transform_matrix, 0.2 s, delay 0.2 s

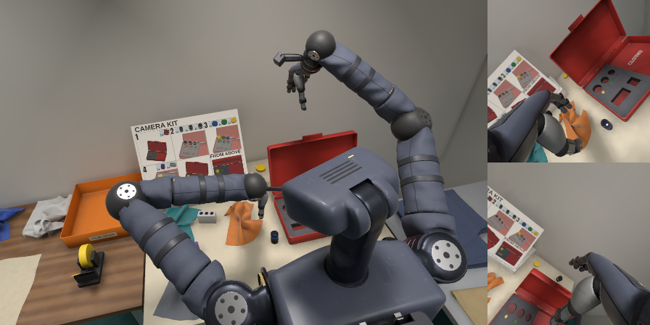R 602 -102 488, 0 0 -100, 100 0 0, 96, tips 15 -12 123, 21 106 124, 4 106 125, -13 107 122, -28 104 102. L 444 65 201, 0 1 -100, -96 28 0, 60, tips 15 -9 124, 24 -86 126, 6 -84 126, -10 -40 66, -21 -39 60. Base. Camera -230 222 977, 75 -12 -64, -22 -97 -7
right matrix: 0.000 1.000 0.000 0.602 1.000 0.000 0.000 -0.102 0.000 0.000 -1.000 0.488; gripper: 0.096; thumb: 0.015 -0.012 0.123; index: 0.021 0.106 0.124; middle: 0.004 0.106 0.125; ring: -0.013 0.107 0.122; little: -0.028 0.104 0.102
left matrix: -0.280 -0.960 0.001 0.444 -0.960 0.280 0.006 0.065 -0.006 0.001 -1.000 0.201; gripper: 0.060; thumb: 0.015 -0.009 0.124; index: 0.024 -0.086 0.126; middle: 0.006 -0.084 0.126; ring: -0.010 -0.040 0.066; little: -0.021 -0.039 0.060
base: 0.000 0.000 0.000

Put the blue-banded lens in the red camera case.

left matrix: -0.280 -0.960 0.002 0.437 -0.960 0.280 0.004 0.035 -0.004 -0.001 -1.000 0.124; gripper: 0.040; thumb: 0.016 -0.028 0.122; index: 0.024 -0.078 0.125; middle: 0.006 -0.075 0.124; ring: -0.010 -0.040 0.063; little: -0.021 -0.039 0.057
